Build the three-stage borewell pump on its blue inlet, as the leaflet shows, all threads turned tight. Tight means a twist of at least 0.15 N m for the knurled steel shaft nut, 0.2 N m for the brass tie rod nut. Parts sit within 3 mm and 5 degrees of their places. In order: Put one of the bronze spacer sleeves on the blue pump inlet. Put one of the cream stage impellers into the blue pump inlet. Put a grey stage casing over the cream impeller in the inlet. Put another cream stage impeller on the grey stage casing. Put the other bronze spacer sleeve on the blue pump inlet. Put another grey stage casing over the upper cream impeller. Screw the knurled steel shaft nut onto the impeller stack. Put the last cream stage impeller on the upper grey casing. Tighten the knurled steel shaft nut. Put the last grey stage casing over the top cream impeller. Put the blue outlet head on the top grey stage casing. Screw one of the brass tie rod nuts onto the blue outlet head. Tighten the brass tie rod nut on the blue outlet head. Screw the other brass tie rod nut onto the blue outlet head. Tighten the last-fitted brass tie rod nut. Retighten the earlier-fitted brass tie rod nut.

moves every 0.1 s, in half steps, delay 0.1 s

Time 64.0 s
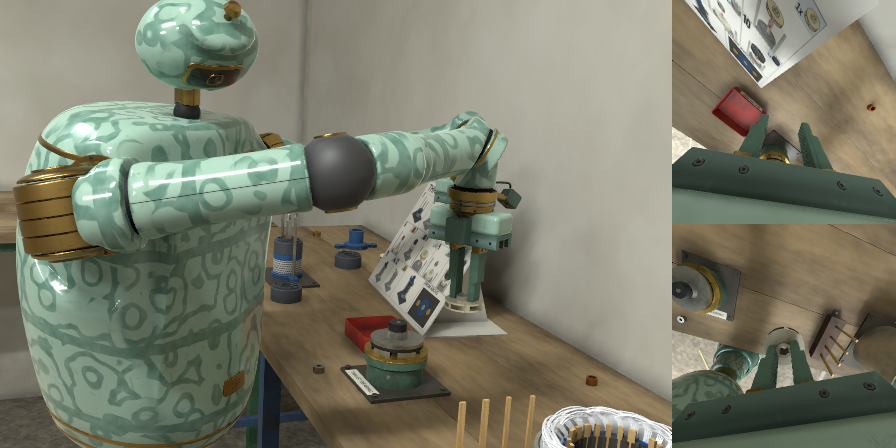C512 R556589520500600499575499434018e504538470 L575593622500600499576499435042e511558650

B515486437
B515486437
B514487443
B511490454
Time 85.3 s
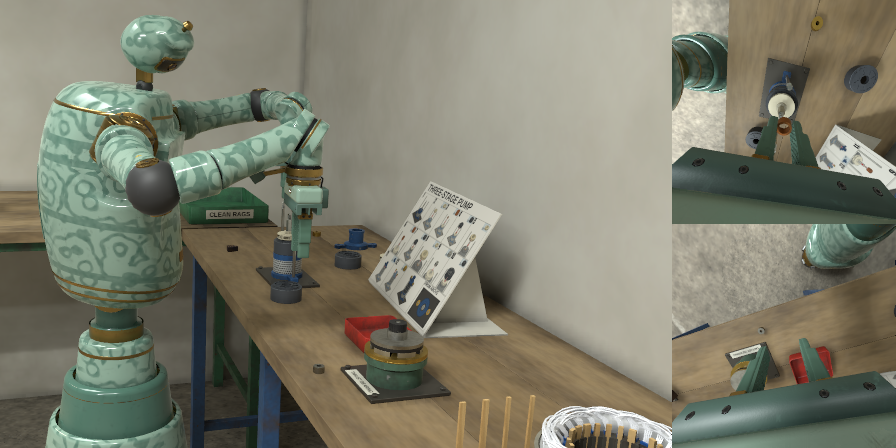C512 R491594598500600501463499593042e428561569 L476593743500600500594500535019e449541810

R504500455500482500500
R502500480
hold
hold
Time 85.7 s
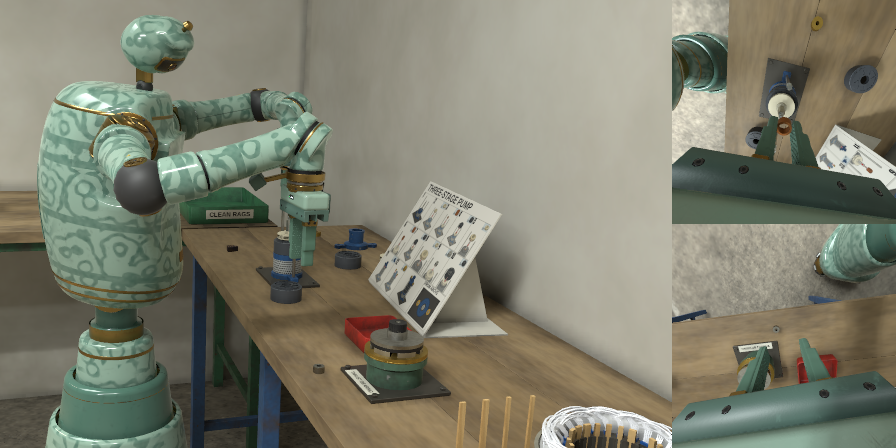C512 R491594592500600501456499590042e427561568 L476593743500600500594500535019e449541810

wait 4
R497498501
hold
R499500502
R499500502
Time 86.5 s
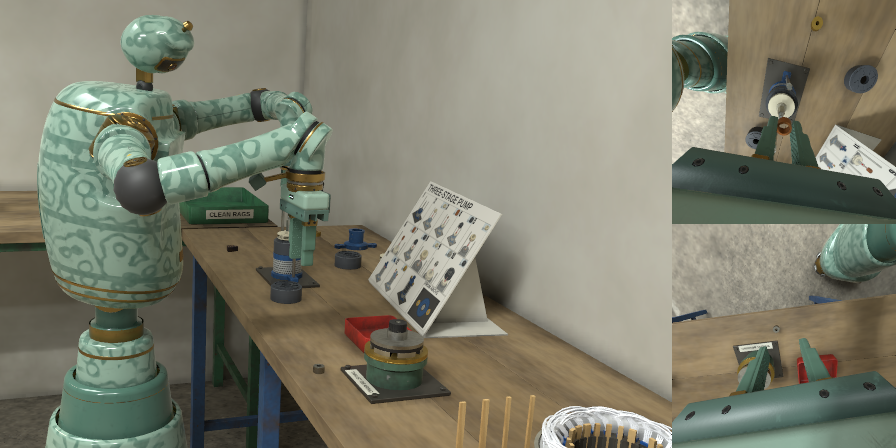C512 R491594592500600501456499590042e427561568 L476593743500600500594500535019e449541810

hold
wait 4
L498512493
L498526487
L499540489
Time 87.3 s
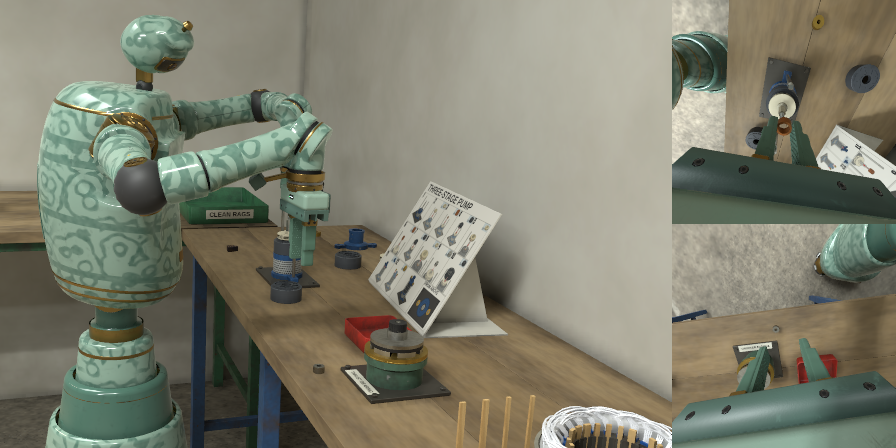C512 R491594592500600501456499590042e427561568 L476596741500600500594500535019e451542809

L500544494
L498542499
L498538499
L498536499
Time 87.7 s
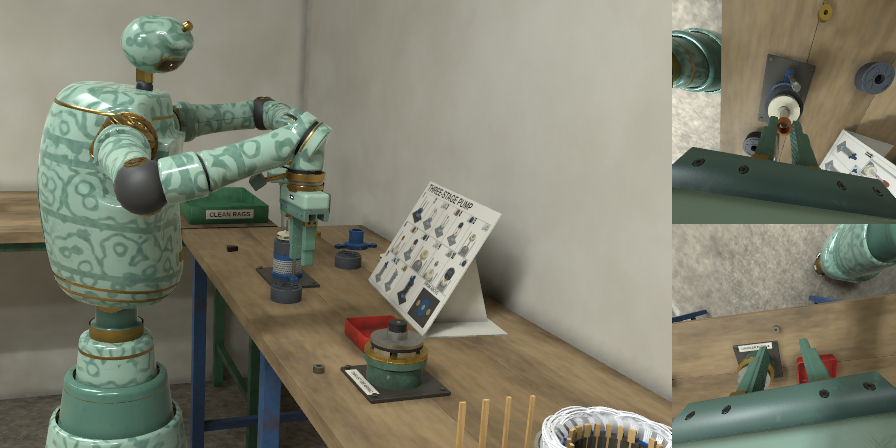C512 R491594592500600501456499590042e427561568 L476606740500600500594500535019e452547809

L500538500
L497534501
L497526501
L497512501
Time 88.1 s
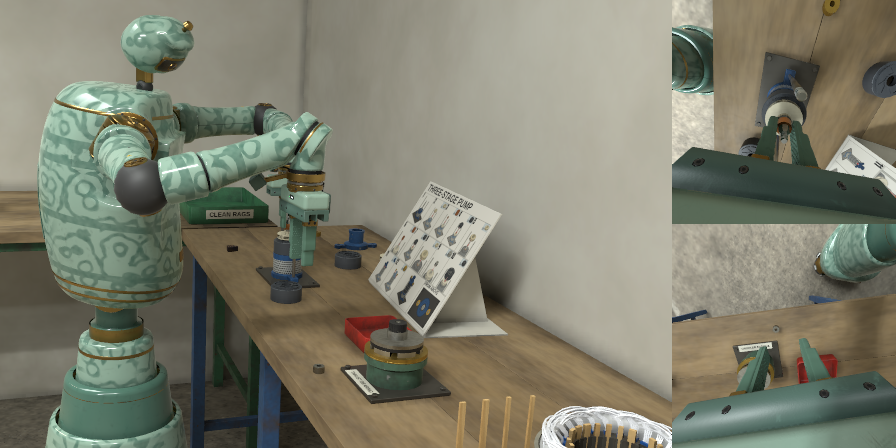C512 R491595592500600501456499590042e427561568 L476613741500600500594500535019e452551809

hold
hold
L497502501500500500513
hold
hold
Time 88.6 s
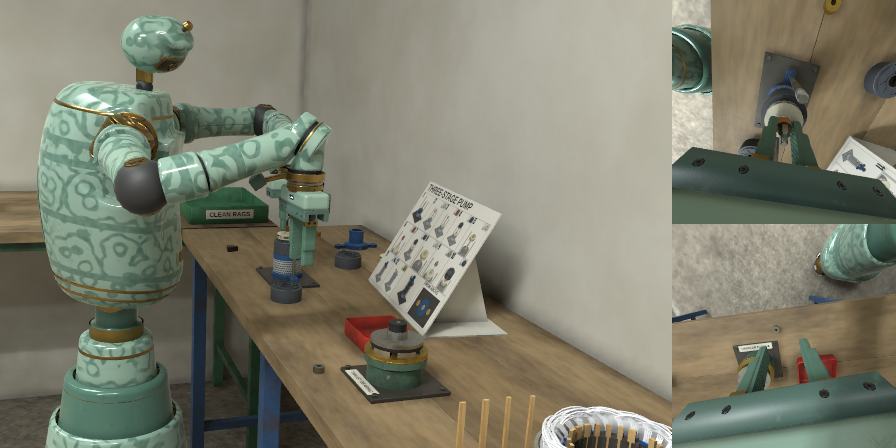C512 R491595592500600501456499590042e427561568 L476613741500600500594500535032e452552809

hold
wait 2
L500482500
L500464500
L500440500
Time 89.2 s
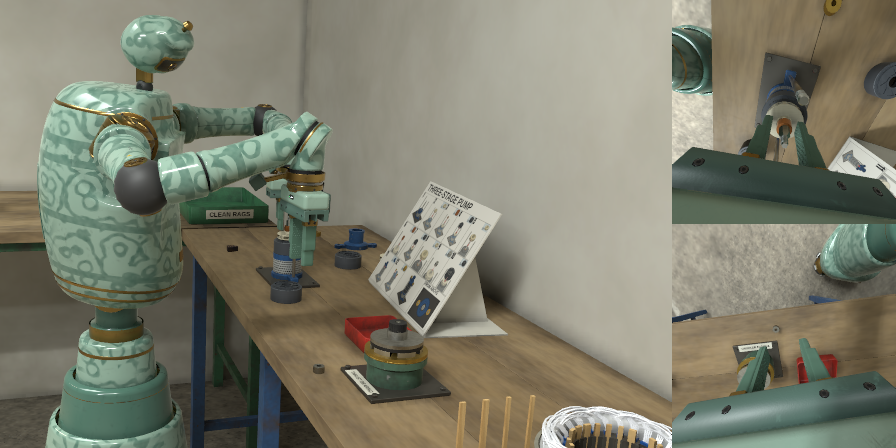C512 R491594592500600501456499590042e427561568 L476610741500600500594500535032e452550809

L505426504500498500540
L521434521500500500540
L537452541500500500540
L555466559500500500536
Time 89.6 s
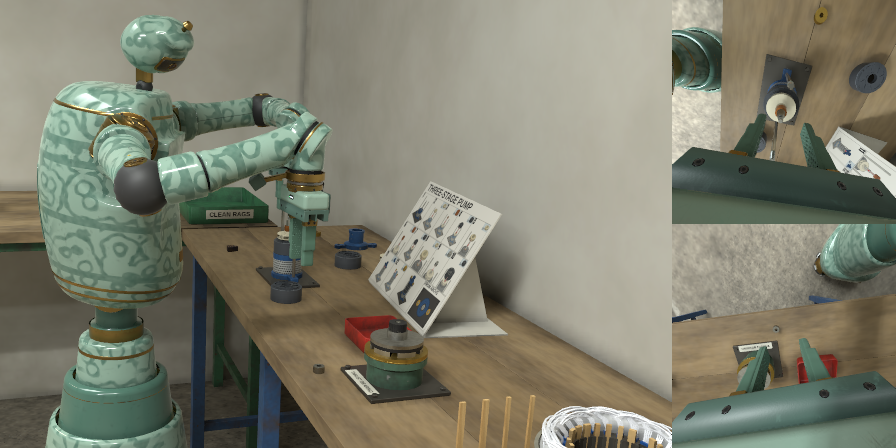C512 R491595592500600501456499590042e427561568 L481596745500600500594500535073e449542811

L564480568
L563508568
L558534562
L555554559
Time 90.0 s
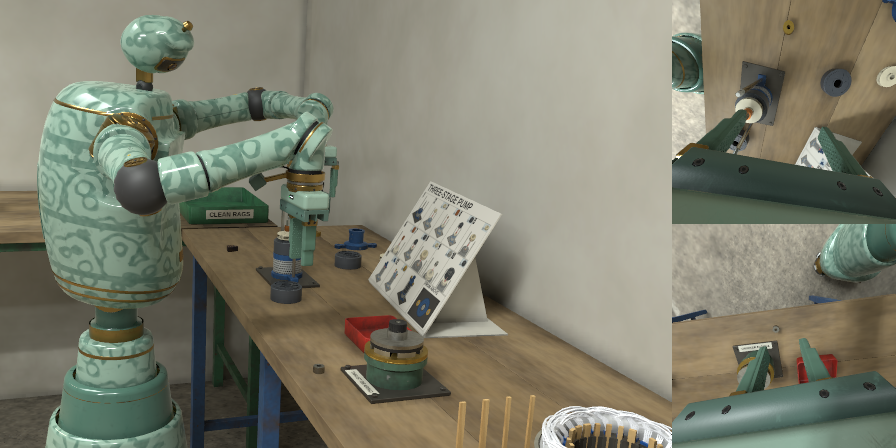C512 R491594592500600501456499590042e427561568 L493596757500600499594500535100e446542814

L555566559
L555570559
L553570559
L553570557
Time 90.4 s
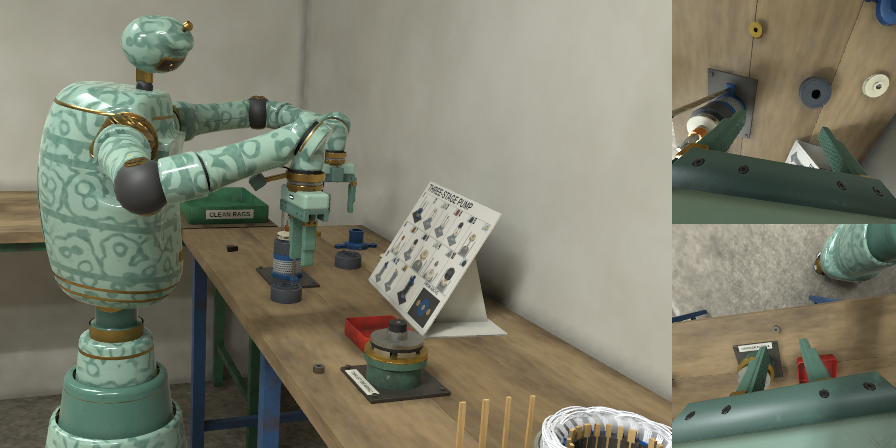C512 R491594592500600501456499590042e427561568 L505610770500600499594501535100e447549814

L550568554503500499500
L537566541
L524560524
L511544512
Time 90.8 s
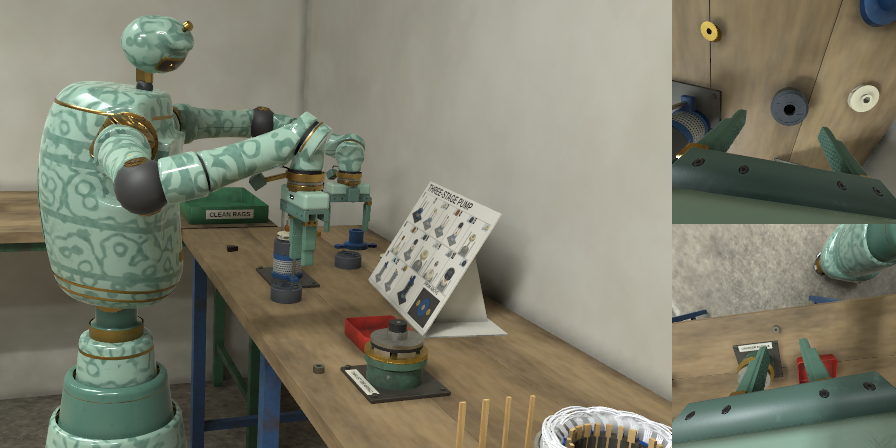C512 R491594592500600501456499590042e427561568 L514624780499600500593501536100e450556811

L501528503
hold
L498504499
L500500500
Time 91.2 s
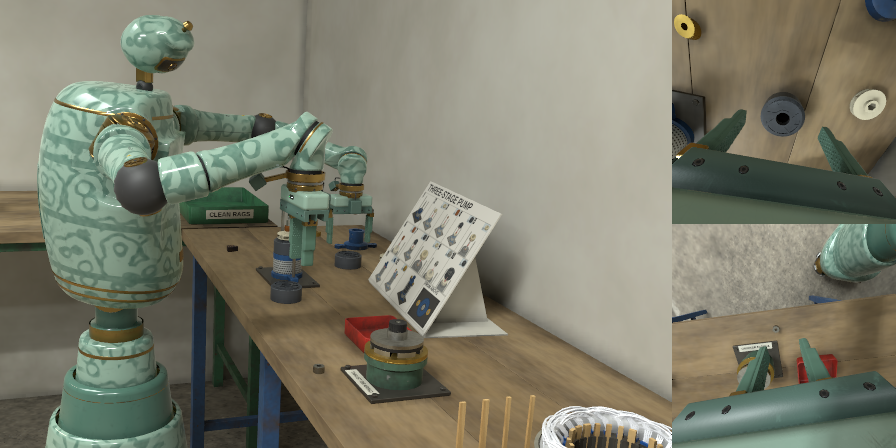C512 R491594592500600501456499590042e427561568 L515629781500600500593500535100e451558810

hold
hold
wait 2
L499514496
L500530492
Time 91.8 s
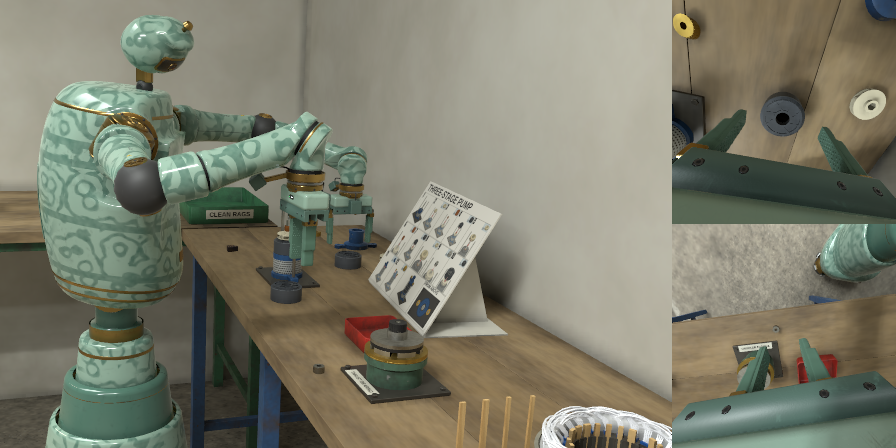C512 R491594592500600501456499590042e427561568 L515630781500600500593500536100e451559810

L500542492
L499544496
L501540498
L500532500
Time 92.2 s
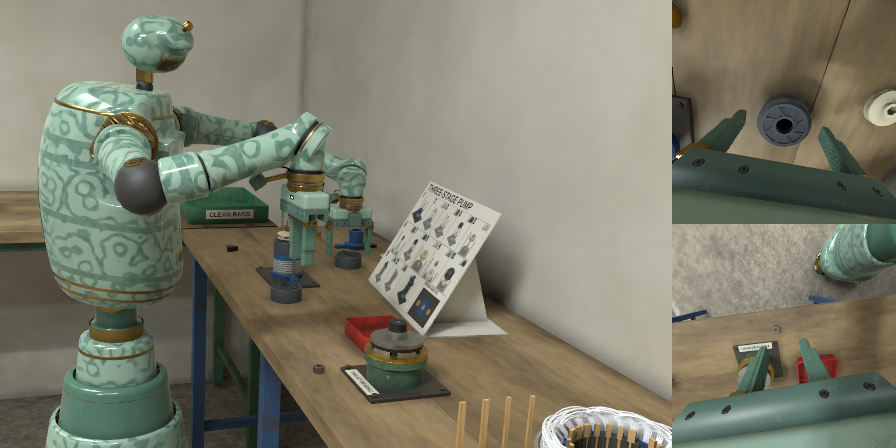C512 R491594592500600501456499590042e427561568 L516640780500600500593500536100e452564808

L500518500
hold
L498498499
L498498499501500498466
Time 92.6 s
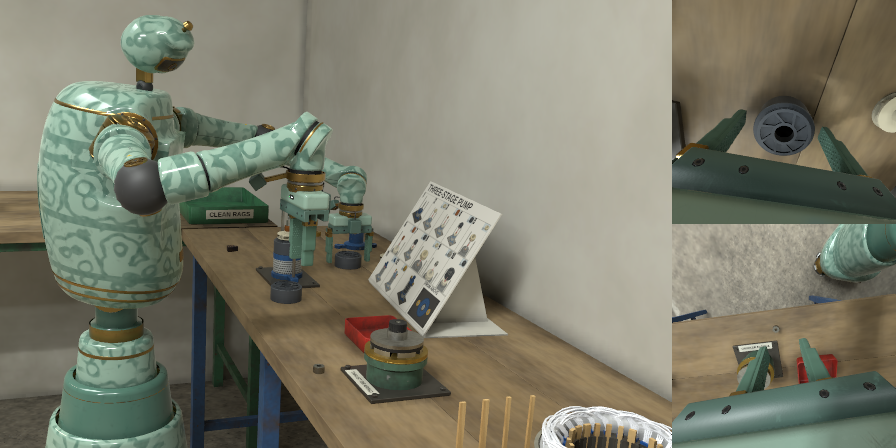C512 R491594592500600501456499590042e427561568 L516642779500600500593500536100e452565807

hold
hold
hold
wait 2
L500484500
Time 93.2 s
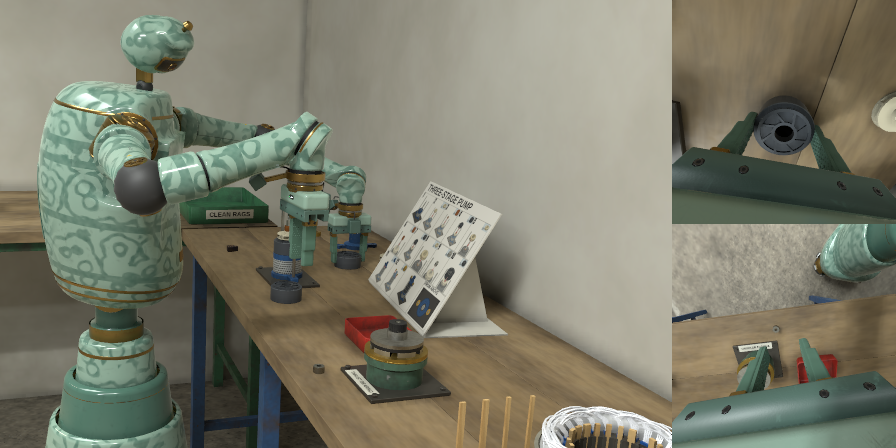C512 R491595592500600501456499590042e427561568 L516642779501600500593499536072e452565807

L496464499
L488438492
L478418485
L464414474499500502500
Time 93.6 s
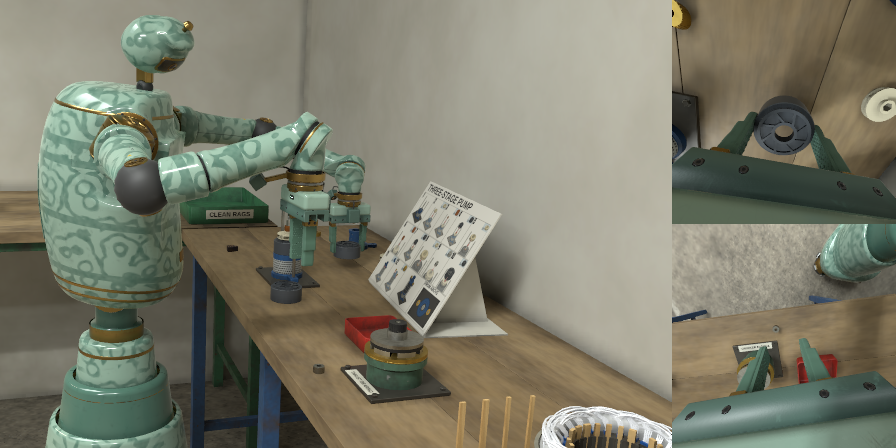C512 R491594592500600501456499590042e427561568 L513630778501600501593499536072e450559811

L453416464
L446420460
L444422459
L442422457
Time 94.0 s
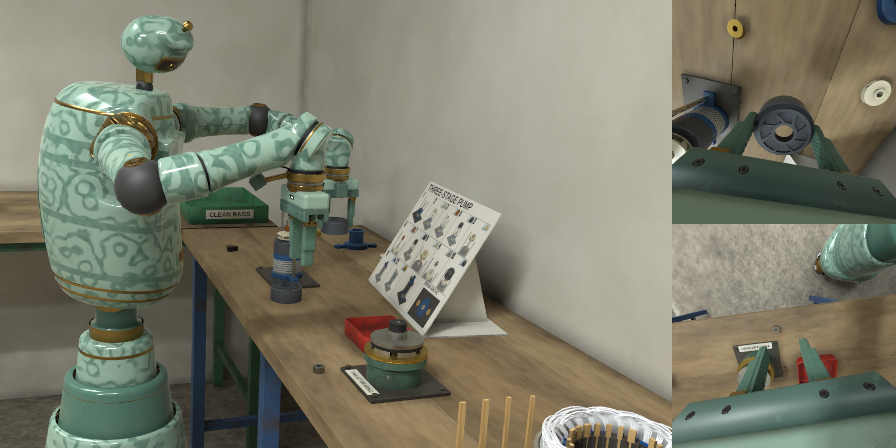C512 R491595592500600501456499590042e427561568 L503613770501600501594499535072e446549815

L442422457
L444422457
L442424457
L435436452497500501500
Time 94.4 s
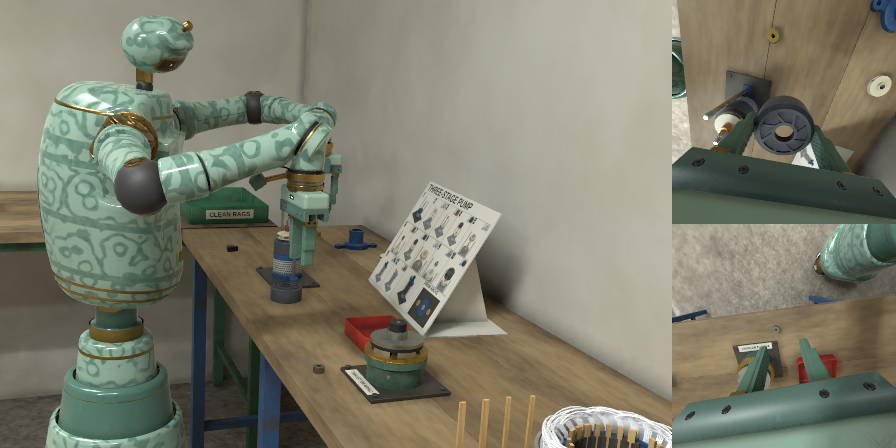C512 R491595592500600501456499590042e427561568 L490596761501600501593499535072e444541817

L432450449
L433470452
L440486458
L459496470
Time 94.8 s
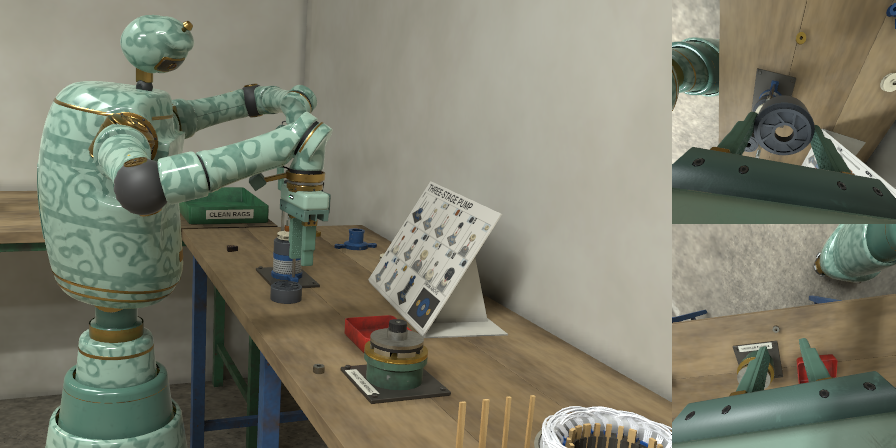C512 R491595592500600501456499590042e427561568 L476589751501600500594499535072e443538816

L476498482
L488498490
hold
hold
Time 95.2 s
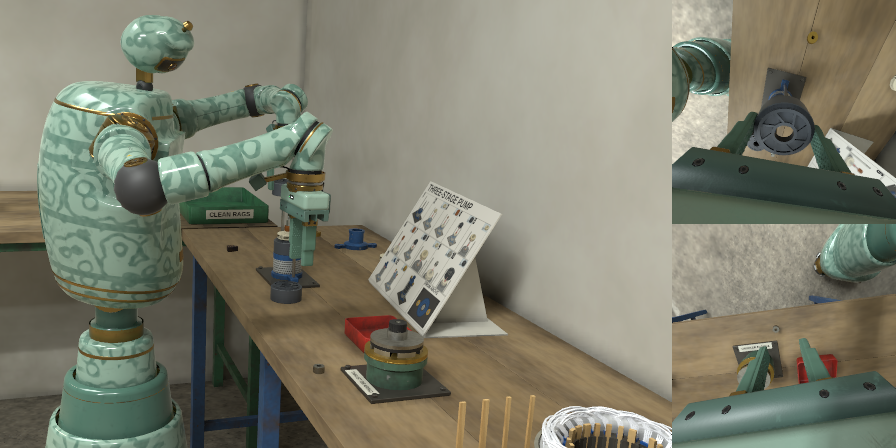C512 R491594592500600501456499590042e427561568 L473589749500600500594500535072e444538815

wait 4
L504502489
L508508475
L513514464
L515522461502500501500
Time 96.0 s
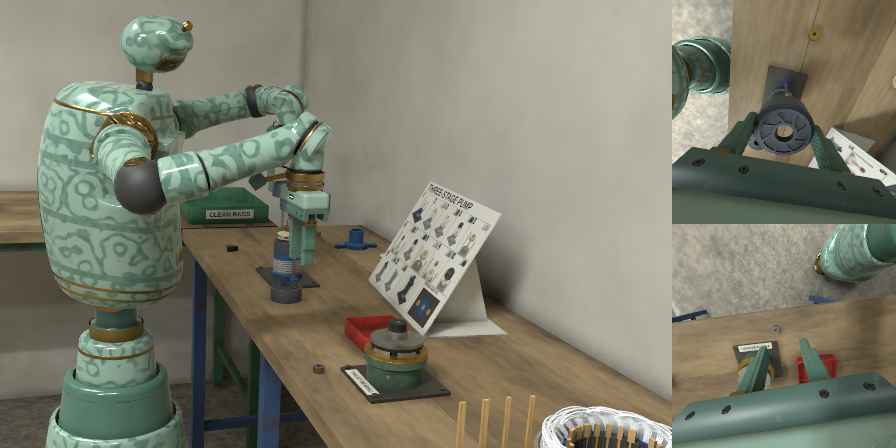C512 R491594592500600501456499590042e427561568 L474590745500600500594500535072e448539811

L508542473
L503562490
L498574499498502499500
L497572501
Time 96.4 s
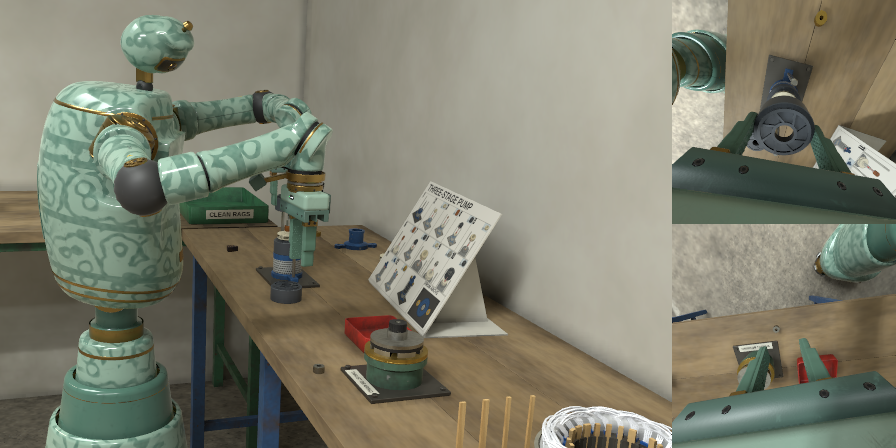C512 R491594592500600501456499590042e427561568 L476603740500600501594500535072e452545808

L498556499
L498536499
L497516501
hold
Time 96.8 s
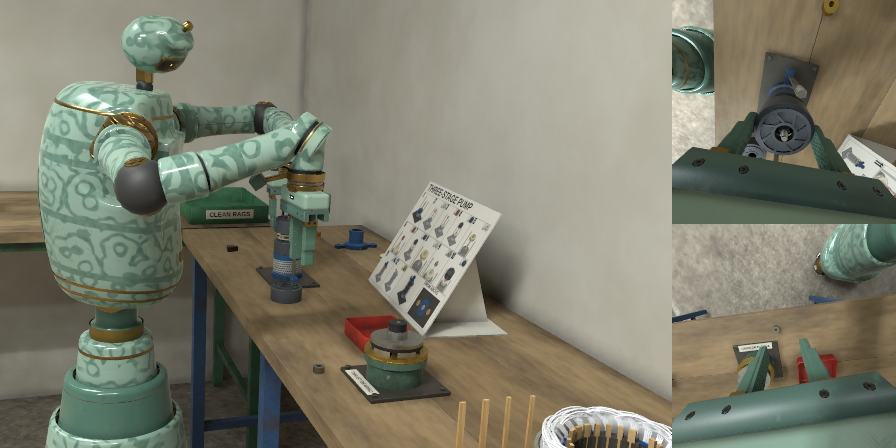C512 R491595592500600501456499590042e427561568 L476612740500600501594500535072e452550808

hold
hold
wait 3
L501504498
L503508499
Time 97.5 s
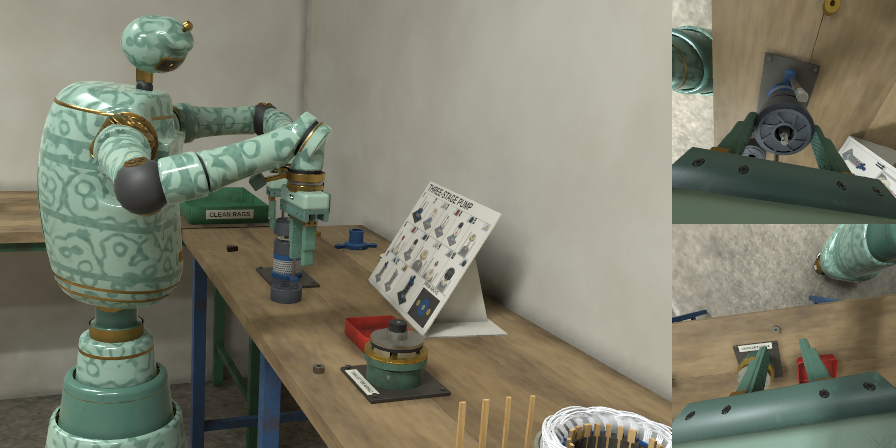C512 R491594592500600501456499590042e427561568 L476612740500600500594500535072e452551808

L501514498
L498516499
L497516501
L499512502
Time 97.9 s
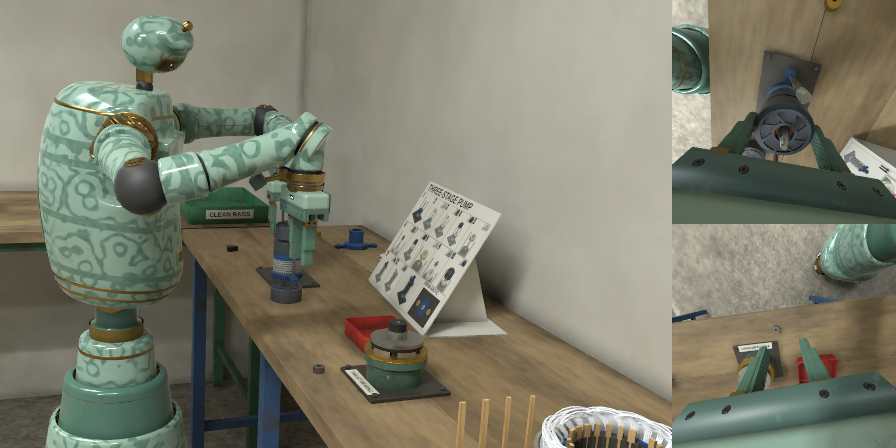C512 R491595592500600501456499590042e427561568 L476616740500600501594500535072e452553808

L500506500
hold
hold
L500504500497500501513
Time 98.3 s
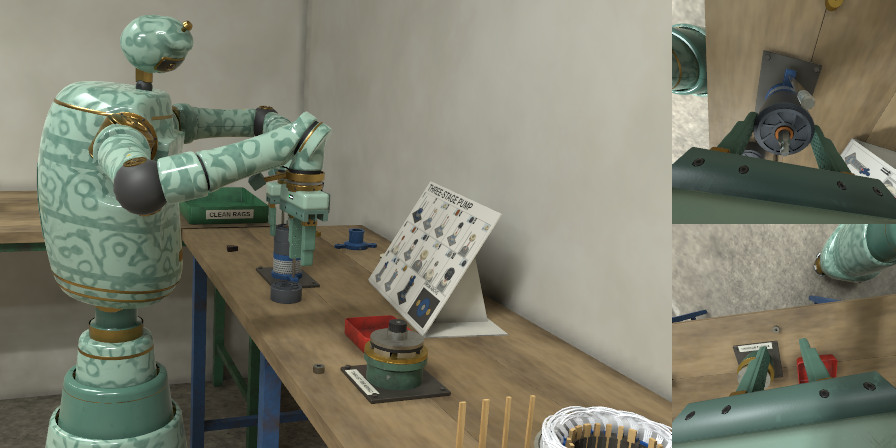C512 R491594592500600501456499590042e427561568 L476617740501600501594499535072e452553808

hold
L500504500499500502500
hold
L498498499
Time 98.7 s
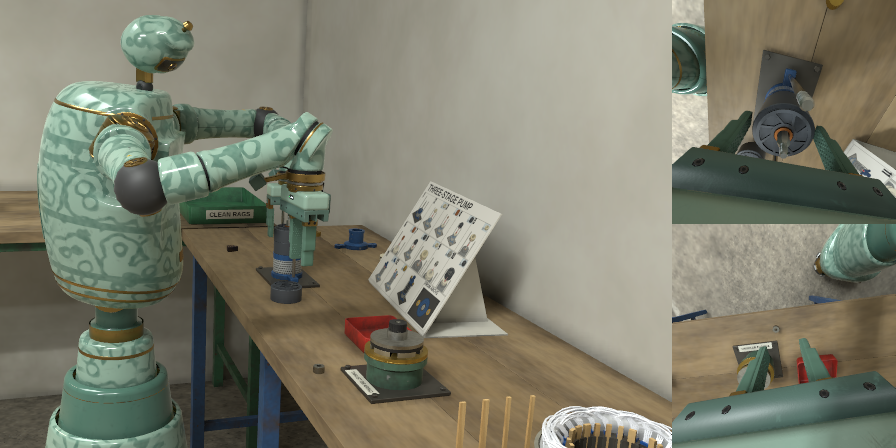C512 R491595592500600501456499590042e427561568 L477617740500600501594500535085e452553808

hold
hold
R503512499 L500482500500496500500
R507528498 L500462500500494500500
R516552497 L500432500500490500500
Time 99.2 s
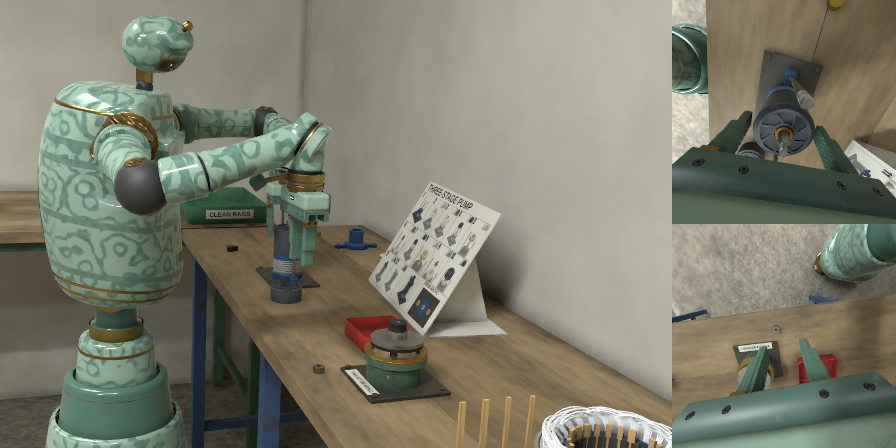C512 R492596592500600500456499590042e427562569 L477615740500600500593500537085e452551808

R522574496 L498412506500484500460
R525588495 L497414530500482500500
R526590496 L492430560500482500500
R526590498 L489456587500482500500
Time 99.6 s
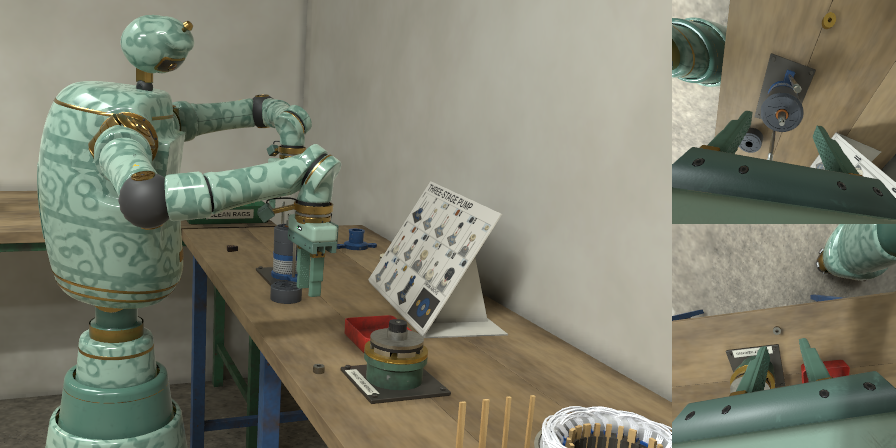C512 R497613591499600501456499590042e430570571 L476598745500600500588500547085e447542814

R524590497 L489480601500482500500
R518578497 L487496607501482503500
R509562497 L487500607501482503500
R503542499 L487502609502482501500
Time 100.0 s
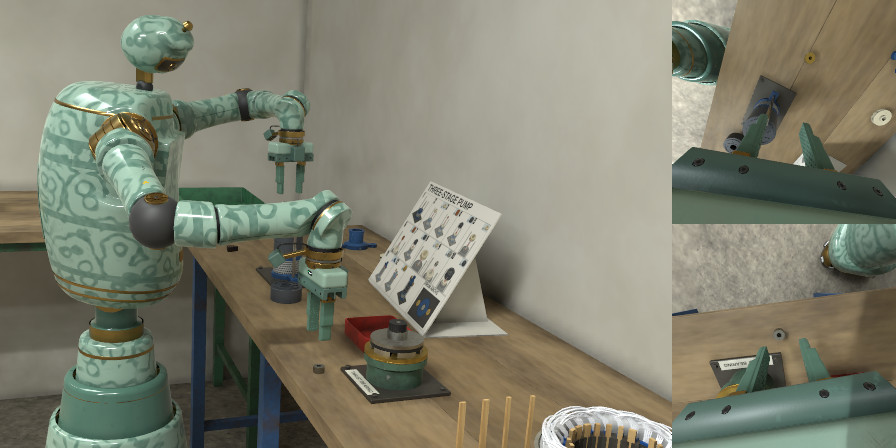C512 R502631590499600501456499590042e432579575 L474593766500600499581501559045e430543828

R500522500 L487502609503482499500
R500510500 L487502609502482501500
R500502500 L489502610502482501500
L489504610502484501500
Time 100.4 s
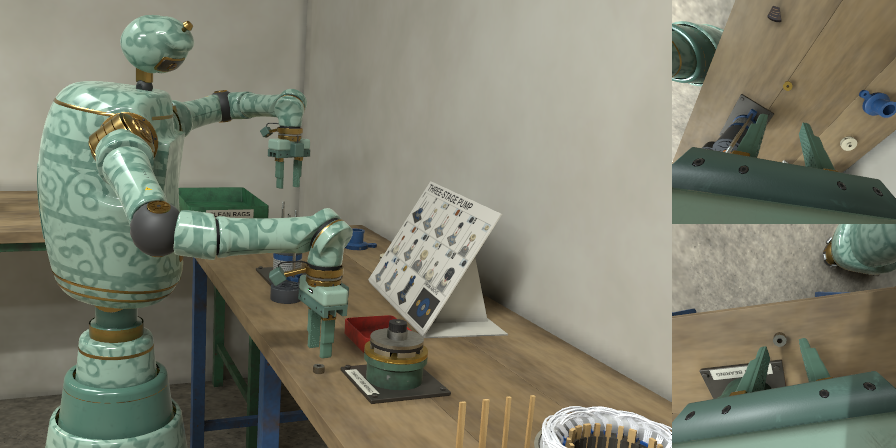C512 R502636590500600501456499590042e432580575 L471593790500600499572501569045e413546836

L486504611502484501500
L487502609502482501500
L489502610502482501500
L488502612502482501500
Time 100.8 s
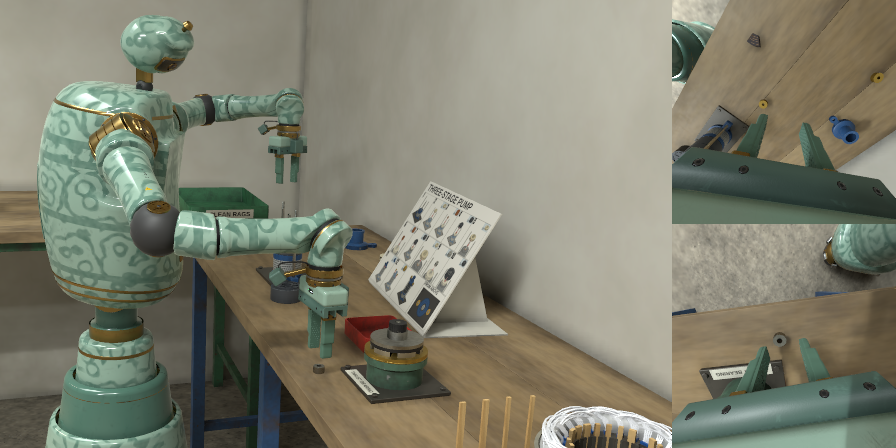C512 R502636590500600501456499590042e432580575 L469594813500600499563501578045e400549839

L488502612504482501500
L486502611504482501500
L487504609502482501500
L487504607502482501500
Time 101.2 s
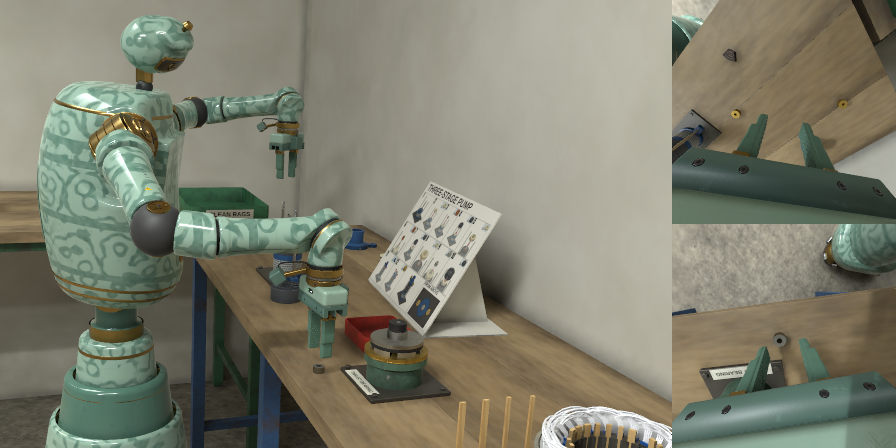C512 R502636590500600501456499590042e432580575 L466594837500600499551501586045e395551840

L488502603502484501500
L492502579502488501500
L495502551504492501500
L498500527
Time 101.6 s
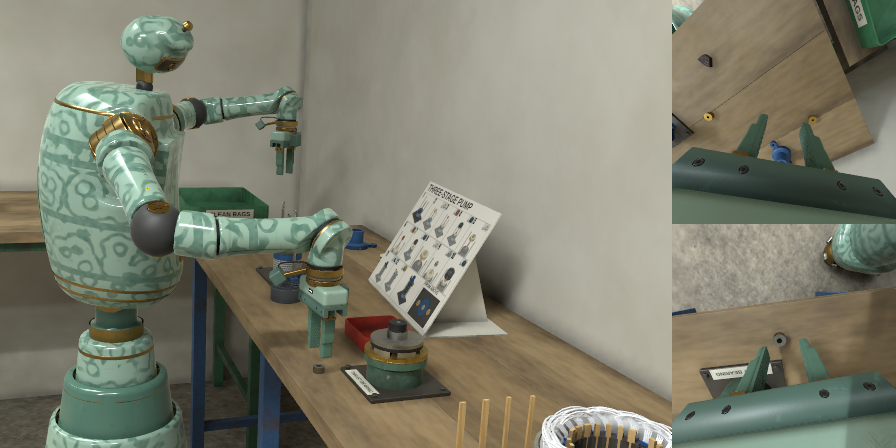C512 R502636590500600501456500590042e432580575 L465595855500600498542502591045e395551840

hold
hold
hold
hold
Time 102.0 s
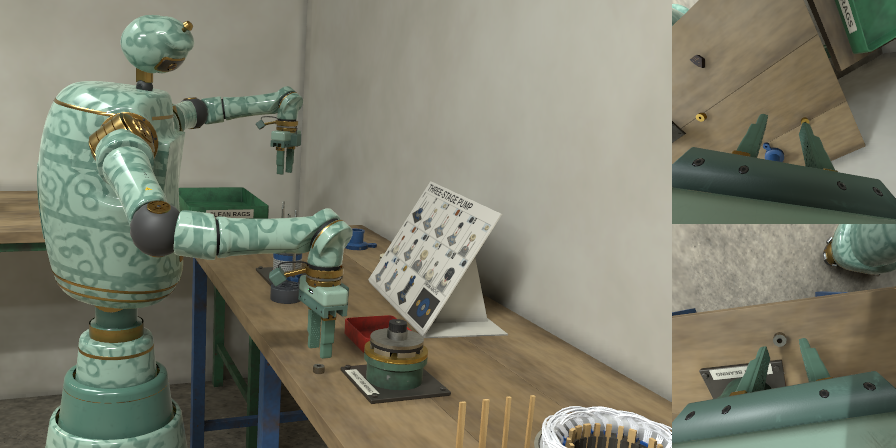C512 R502636590500600501456500590042e432580575 L465595857499600500541500591045e395551840

R499508496
R500516494
R500526494498500499500
R500532492
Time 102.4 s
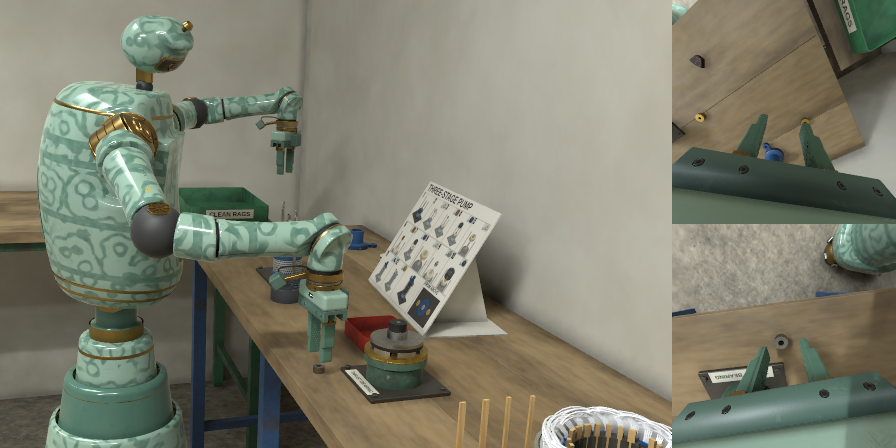C512 R502639589500600500456500590042e432581576 L465595857499600500541500591045e395551840

R499528496
R498520499
R498510499
R500502500
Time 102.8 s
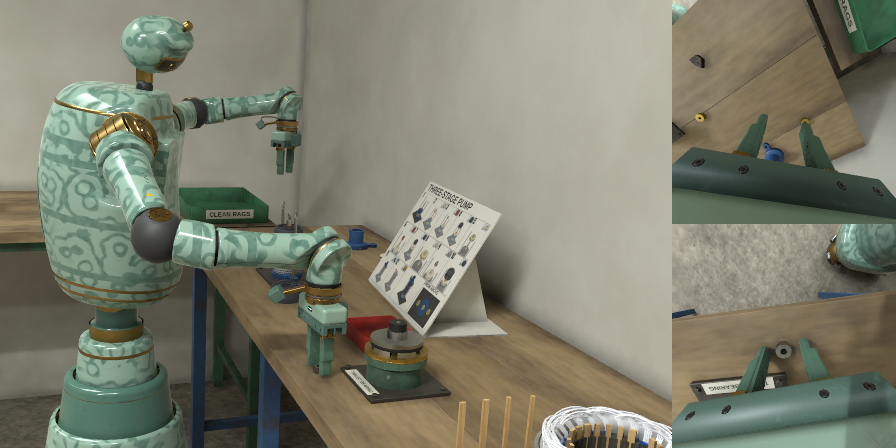C512 R502644588500600500456500590042e431583576 L465595857499600500541500591045e395551840

R500500500
R500500500500500500460
R500498500500500500460
R500498500500500500460
hold
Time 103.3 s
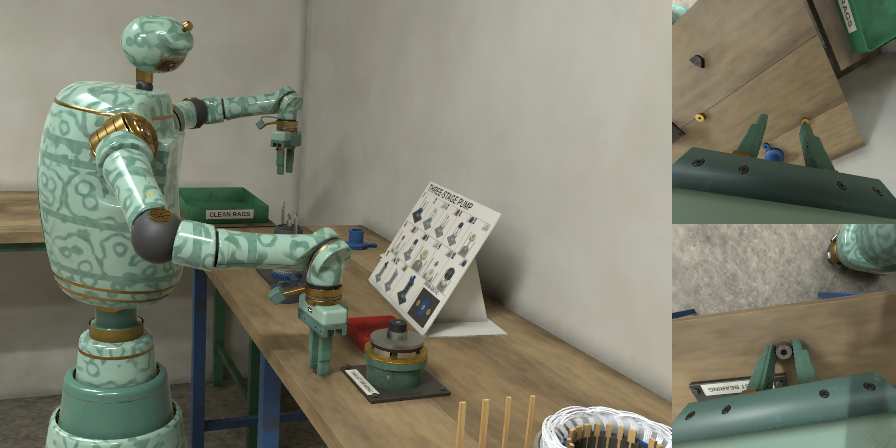C512 R502644588500600500456500590019e432583577 L465595857499600500541500591045e395551840

hold
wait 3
R497484501500494500500
R499464504500486500500
R500444521500476500500
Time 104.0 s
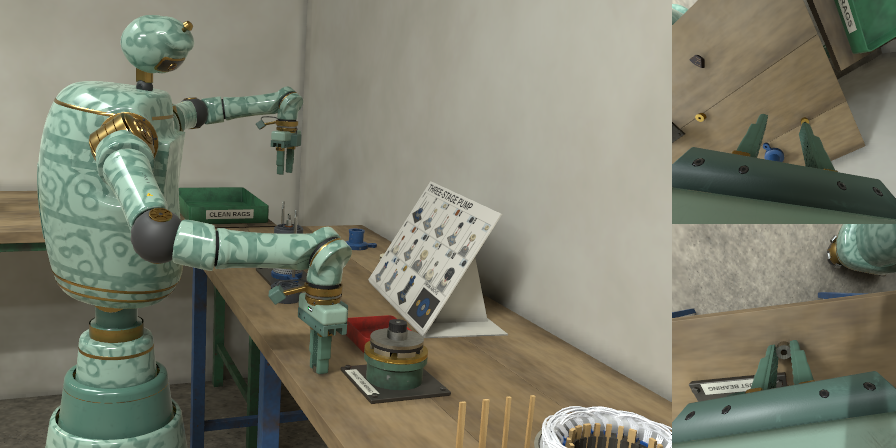C512 R502640589500600499452501588019e431582576 L465595857499600500541500591045e395551840

R497432543502468501500
R495438570500464500500
R495452591500462500500
R495460601502462501500
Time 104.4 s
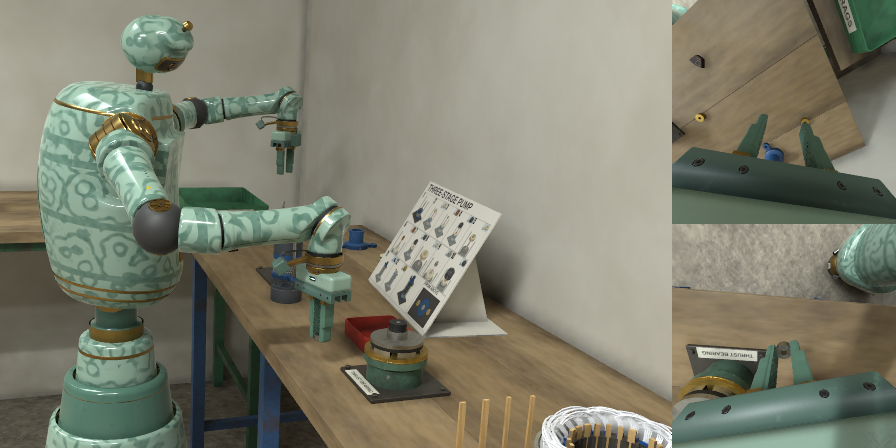C512 R502629600501600499433501574019e435579576 L465595857499600500541500591045e395551840

R495464603501464503500
R492464605500464500500
R492464605500462500500
R493464603502462501500
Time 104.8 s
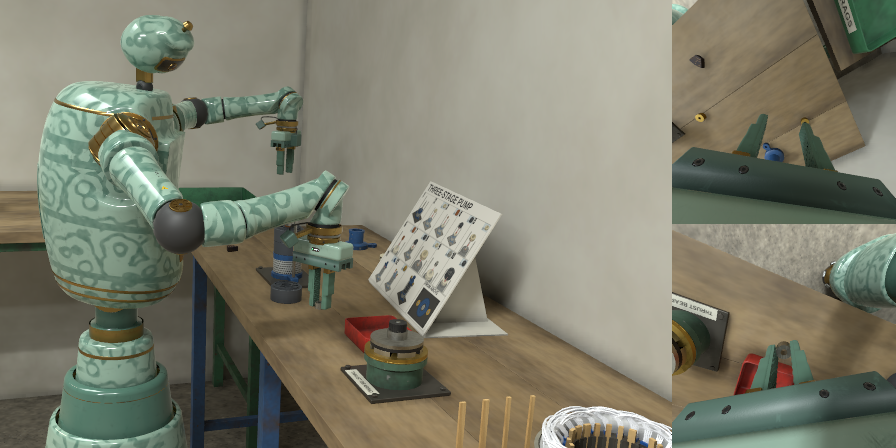C512 R500621623501600499415501553019e444580583 L465595857499600500541500591045e395551840

R495464603502464501500
R494464605500464500500
R493464603500464500500
R493464603502462501500
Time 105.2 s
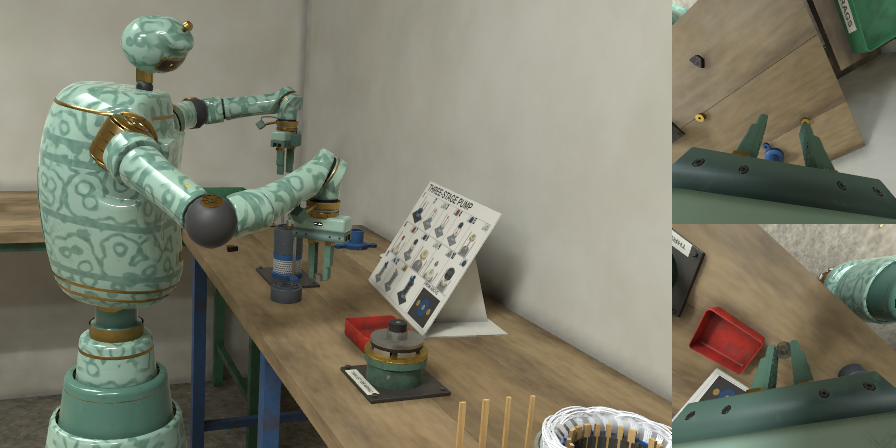C512 R499613648500600499403501524019e456577594 L465595857499600500541500591045e395551840

R493464603502462501500e552488569
R493464603500464500500e549486576
R491464602500464500500
R490464604500464500500
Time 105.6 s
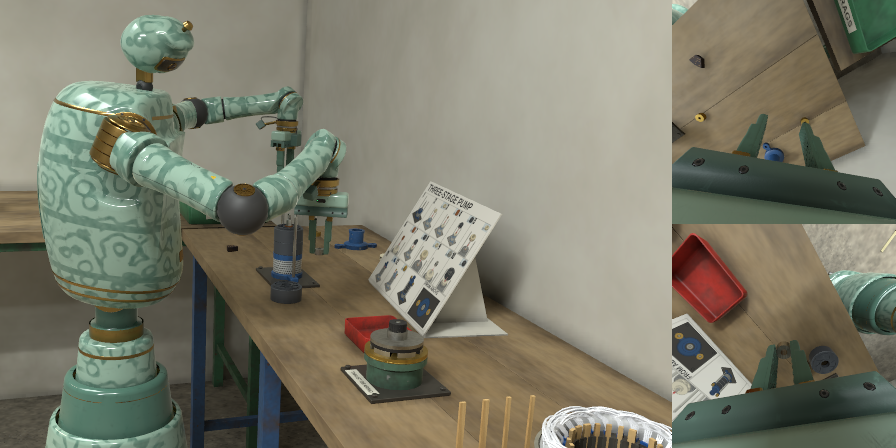C512 R498606668500600499400500499019e467573610 L465595857499600500541500591045e395551840

R492464605502464501500
R493464603503462499500
R493466601503464499500
R492466600501464498500
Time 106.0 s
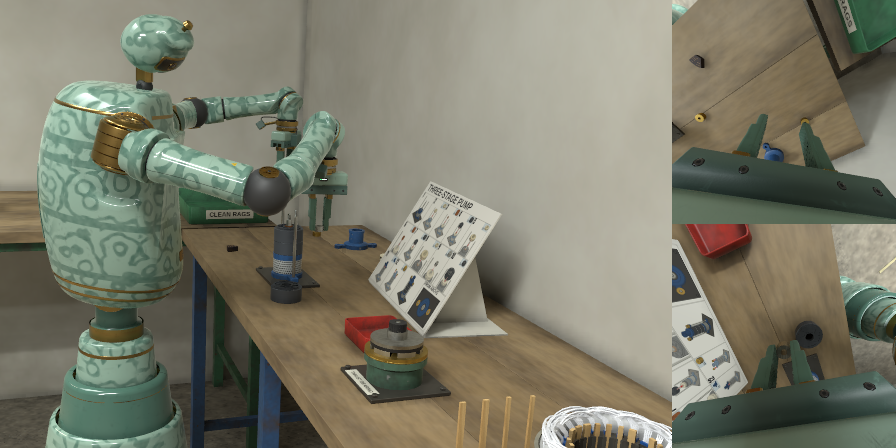C512 R497599690500600500404500471019e474568630 L465595857499600500541500591045e395551840

R492468592500466500500
R495476570500476500500
R497484543503484499500
R498492518
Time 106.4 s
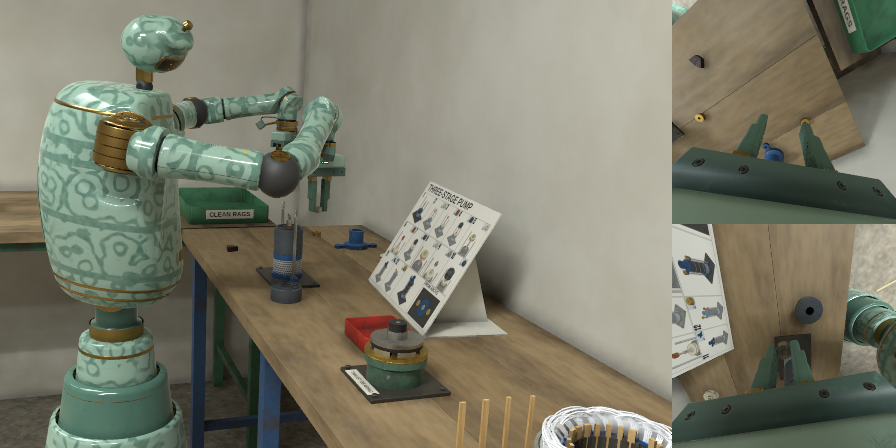C512 R495593708500600499413499451019e476563645 L465595858499600500541500591045e395551840

hold
hold
hold
hold
hold
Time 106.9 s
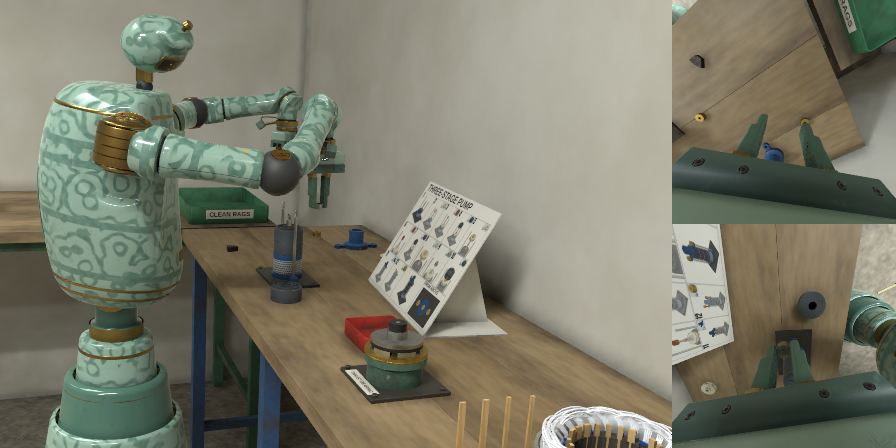C512 R495592710500600500414500450019e476564646 L465595858499600500541500591045e395551840

hold
R499500497
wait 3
B499501497
B497504490
B494507478
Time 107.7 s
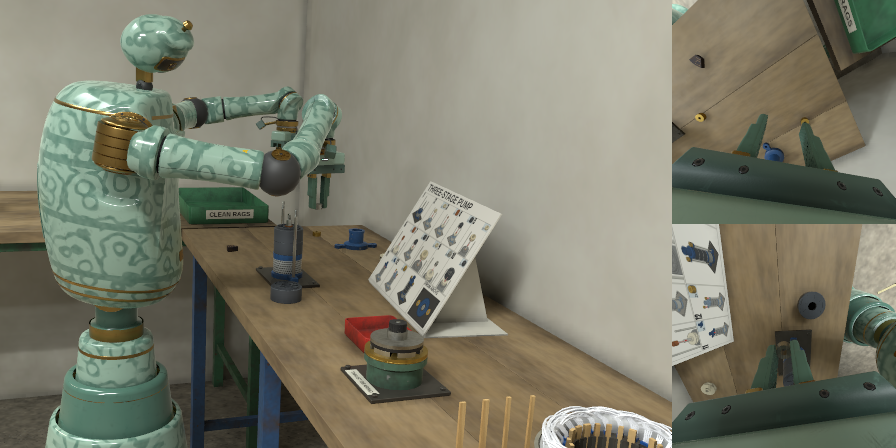C512 R495592708500600500413500451019e474564645 L466595857499600500542500591045e397551840

B490511466
B487516456
B484519447
B482522438
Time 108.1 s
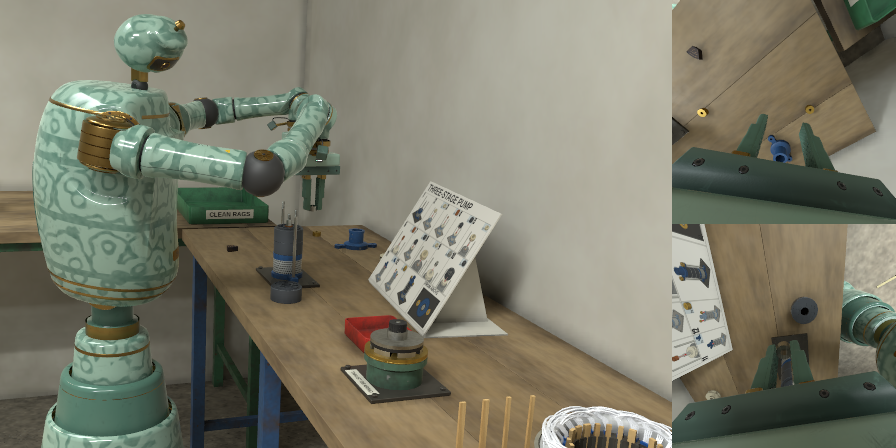C512 R489592700500600500407500462019e461564639 L480595851499600500554500584045e409551843

B481524432
B480526427
R500498500 B479527424
B478528423
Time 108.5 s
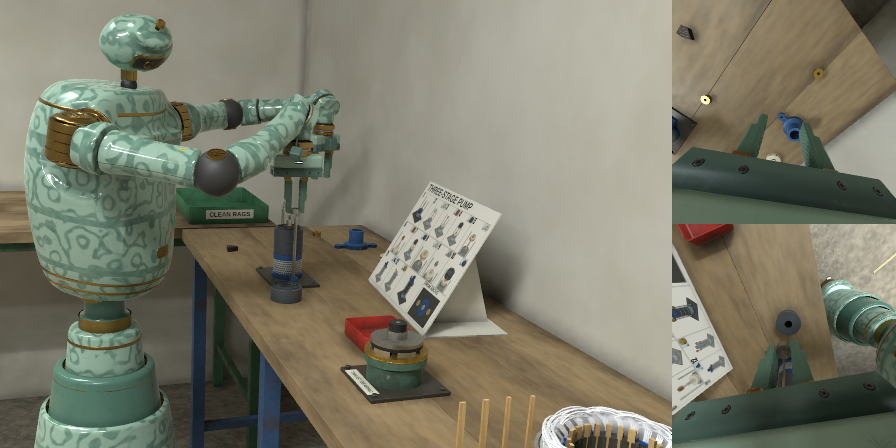C512 R479592688500600500402500481019e437564633 L498595838499600500569500573045e430551843

B478528424
B479527425
B481525430
B482523435
